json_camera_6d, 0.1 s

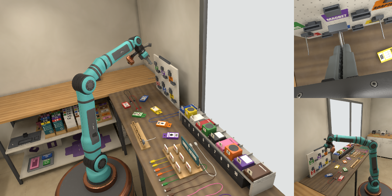R 29 -291 1778, 55 63 54, 34 42 -84, 3. Camera 1759, -11 -87 -48
{"arm": {"position": [0.029, -0.291, 1.778], "rotation": [0.760, -0.650, -0.017, 0.341, 0.421, -0.840], "gripper": 0.003}}

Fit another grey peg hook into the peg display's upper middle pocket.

{"arm": {"position": [0.067, -0.303, 1.804], "rotation": [0.754, -0.657, -0.018, 0.344, 0.419, -0.840], "gripper": 0.000}}
